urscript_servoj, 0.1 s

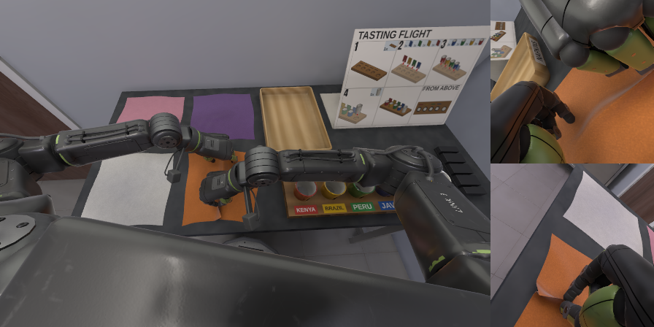R joints 62 14 -91 119 59 -58 5, 237 116 25, 0 2 -100, -15 99 2, 0, tips 15 41 122, 16 54 124, 7 45 63, -10 43 56, -22 42 51. L joints 49 61 -72 124 65 -45 -26, 383 137 15, 26 1 -96, -15 99 -3, 34, tips 14 -12 124, 15 -79 126, 6 -44 74, -10 -40 66, -21 -39 59. Torso joints 437. Base. Head 10 60. Camera 87 12 539, 49 9 -87, 17 -98 0
servoj([1.0876, 0.2495, -1.5953, 2.0690, 1.0285, -1.0038, 0.0931]) # right
rq_move(255) # right
set_thumb([0.015, 0.041, 0.122]) # right
set_index([0.016, 0.054, 0.124]) # right
set_middle([0.007, 0.045, 0.063]) # right
set_ring([-0.010, 0.043, 0.056]) # right
set_little([-0.022, 0.042, 0.051]) # right
servoj([0.8492, 1.0577, -1.2525, 2.1676, 1.1337, -0.7778, -0.4479]) # left
rq_move(164) # left
set_thumb([0.014, -0.012, 0.124]) # left
set_index([0.015, -0.079, 0.126]) # left
set_middle([0.006, -0.044, 0.074]) # left
set_ring([-0.010, -0.040, 0.066]) # left
set_little([-0.021, -0.039, 0.059]) # left
set_torso([0.437])
set_base([0.000, 0.000, 0.0000])
set_head([0.1744, 1.0476])

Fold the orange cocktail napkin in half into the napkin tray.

servoj([1.0879, 0.2499, -1.5950, 2.0684, 1.0299, -1.0032, 0.0921]) # right
set_thumb([0.021, 0.074, 0.104]) # right
set_index([0.024, 0.022, 0.104]) # right
set_little([-0.021, 0.041, 0.051]) # right
servoj([0.8446, 1.0603, -1.2550, 2.1614, 1.1374, -0.7710, -0.4550]) # left
rq_move(227) # left
set_thumb([0.016, -0.033, 0.122]) # left
set_index([0.017, -0.061, 0.122]) # left
set_middle([0.006, -0.044, 0.071]) # left
set_ring([-0.010, -0.040, 0.064]) # left
set_little([-0.021, -0.039, 0.057]) # left
set_base([0.000, 0.000, 0.0005])
set_head([0.1728, 1.0473])
